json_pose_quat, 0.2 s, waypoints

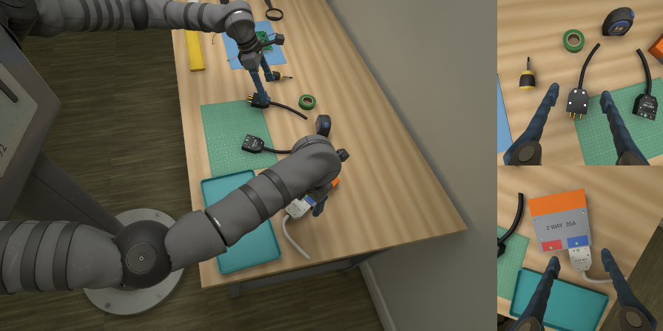R 715 -18 876, 14 13 -98, 69 -72 0, 88. L 630 391 880, 41 -9 -91, -21 -98 0, 88. Camera 536 -323 1561, 4 51 -86, 100 0 4
{"right": {"position": [0.715, -0.018, 0.876], "rotation": [0.035, -0.924, -0.370, -0.088], "gripper": 0.088}, "left": {"position": [0.630, 0.391, 0.880], "rotation": [0.022, 0.971, -0.102, 0.214], "gripper": 0.088}}

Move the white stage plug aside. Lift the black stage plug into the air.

{"right": {"position": [0.715, -0.018, 0.836], "rotation": [0.037, -0.924, -0.369, -0.092]}, "left": {"position": [0.631, 0.391, 0.840], "rotation": [0.024, 0.970, -0.104, 0.216]}}
